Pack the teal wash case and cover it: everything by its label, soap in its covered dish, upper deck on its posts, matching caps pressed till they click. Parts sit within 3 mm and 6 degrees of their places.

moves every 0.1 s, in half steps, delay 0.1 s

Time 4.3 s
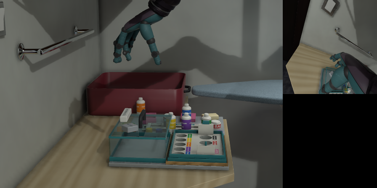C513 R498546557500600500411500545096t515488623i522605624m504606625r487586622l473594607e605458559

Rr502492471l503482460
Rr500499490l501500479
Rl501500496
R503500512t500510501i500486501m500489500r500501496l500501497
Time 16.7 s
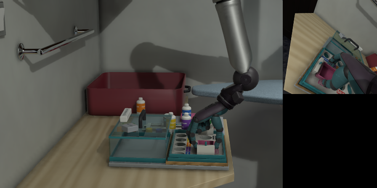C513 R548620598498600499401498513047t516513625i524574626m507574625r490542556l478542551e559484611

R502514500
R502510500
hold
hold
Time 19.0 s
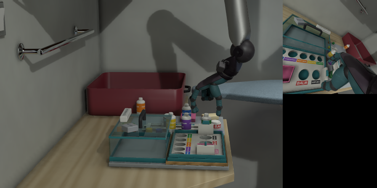C513 R555603639500600499419500558069t515505625i524589626m506589625r490541566l479539559e568465632

R528516639502548500500
R528520639502548500500
R528524639500546500500
R528528637500546500500
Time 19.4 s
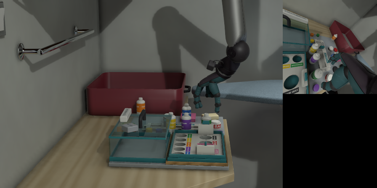C513 R559606661500600500437500578069t515505625i524589626m506589625r490541566l479539560e570467644

R528530637500546500500
R528534635502546500500
R526536635502546500500
R526540629502546500500
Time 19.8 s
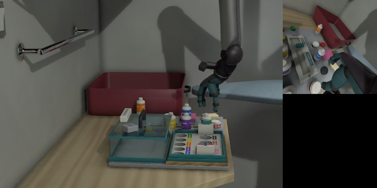C513 R563611683500600500459500591069t515505625i524589626m506589625r490541566l479539560e572471655

R523542619500542500500
R520540593500532500500
R515534565500522500500
R510522536
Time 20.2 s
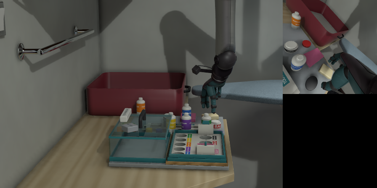C513 R567618701500600499480501598069t515505625i524589626m506589625r490541566l479539560e573478662

R505510516502506500500
hold
hold
hold
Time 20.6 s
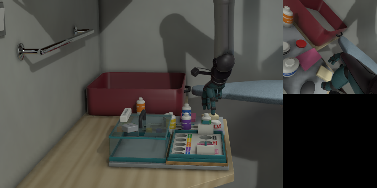C513 R567620705500600500484500599069t515505625i524589626m506589625r490541566l479539560e572482664

R504490498500502502500t500504500i500496500m500495500
R508484496
R510492496500504500500i500496500m500496500
R510504496t500502500i500499500
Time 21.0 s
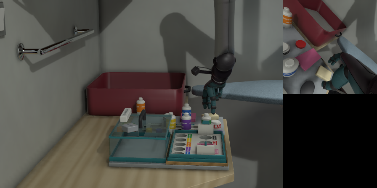C513 R568619704500600500485500599062t516508625i524586626m506585625r490541566l479539560e572481663

R508510496t500508500i500496500m500496500r500500498l500500498
Rt500501500i500499500m500499500r500499500l500499500
Rt500507499i500496499m500496499r500500499l500500499
Rt499497500i500501500m500502500r500500501l500500501
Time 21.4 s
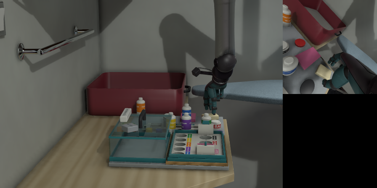C513 R569620704500600500486500599053t516514624i524582625m506581625r490540565l479539559e572481663

hold
hold
R500510500500502502500t500503500i500498500m500498500
R500518500t501510499i500495499m500495499r500500499l500500499
R500526500t500504500i500495500m500495500r499500500l501500500
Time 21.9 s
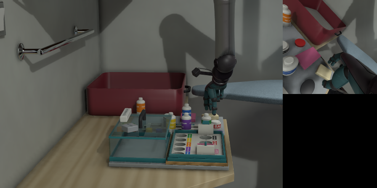C513 R569621704500600500486500599056t515512625i524583626m506583625r490540566l479539559e572482663

R502524500500502500500t500505500
R502518500t499498500r500500501l500500501
hold
Rt500498500
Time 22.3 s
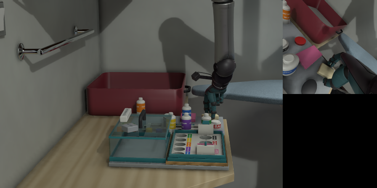C513 R569624704500600500487500599047t515517624i524579626m506579625r490540566l479539560e571486664

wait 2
Rt500505500i500495500m500495500
R502500498
Rt500505500i500495500m500495500
Rt500505500i500494500m500495500
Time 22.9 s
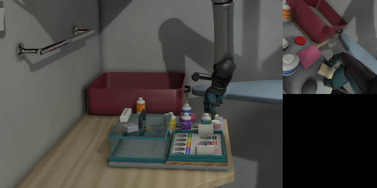C513 R569625704500600500487500599042t515518625i524575626m506575625r490540566l478539560e571486664

Rt500504500i500494500m500495500
R502500500t500499500i500494500m500498500
Rt500504499i500498499m500498499r500500499l500500499
Rt501512498i499497499m500496499r500500497l500500498
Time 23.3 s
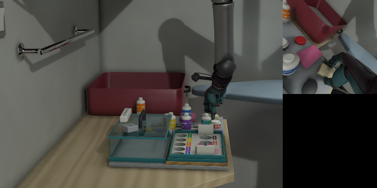C513 R569625704500600500487500599036t515520625i524570626m506571626r490540566l478539560e571486664

Rt502519496i499495498m500494498l501500497
Ri499493498r500500497
Rt501517496i499491498m500492497r500500497l501501497
Rr500500497
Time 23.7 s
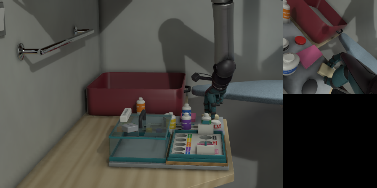C513 R569625704500600500487500599034t515522624i524571625m506571625r490540563l479539557e571486664

Rr500500497l500500498
Rr500500497l500500498
R502488498
R502470496500498500500r500501497l500501498e508472496
R499444482500494500500e513446487
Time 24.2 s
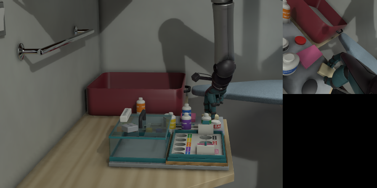C513 R569625704500600500487500599034t515522624i524571625m507571625r490540559l479540554e571486664

R494420460500486500500
R489410432500476500500m499492498r499501499l500501498
R484414407500466500500
R481426387500460500500
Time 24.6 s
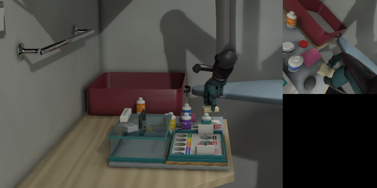C513 R568614699500600500481500598034t515522624i524571625m507571625r490541557l478541552e573475661

R478442375500454500500r500501499
R478456369498452500500
R478468365498452500500
R476476365498452500500
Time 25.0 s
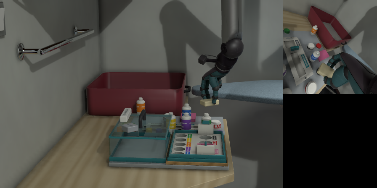C513 R564604680500600500458500591034t515522624i524571625m506571625r490542556l478542551e575464652

R476484363500450500500
R476490365500450500500
R478496363500450500500
R478500365498452500500
